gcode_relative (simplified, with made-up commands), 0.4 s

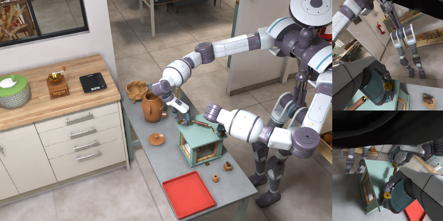R 740 -81 225, 0 1 -100, -69 72 1, 17, tips 22 39 153, 34 78 154, 8 75 154. L 566 92 226, 1 -1 -100, 79 61 0, 34, tips 21 -31 153, 34 -85 155, 9 -86 154. Base. Camera 1320 1166 1514, -27 -70 -66, -93 37 -1

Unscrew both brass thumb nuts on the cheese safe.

T1 G91 G1 X0.2 Y0.4 Z0.3 A0.2 B0.7 C32.0 S3.4
T1 M100 (thumb) -0.1 -21.6 6.8
T1 M100 (index) 1.9 11.6 3.0
T1 M100 (middle) 0.0 8.7 4.1
T2 G91 G1 X0.6 Y-0.2 Z-0.2 A-0.5 B0.1 C-32.1 S17.9
T2 M100 (thumb) -0.1 -6.6 -0.1
T2 M100 (index) 0.1 8.1 -0.7
T2 M100 (middle) 0.8 7.3 -0.5
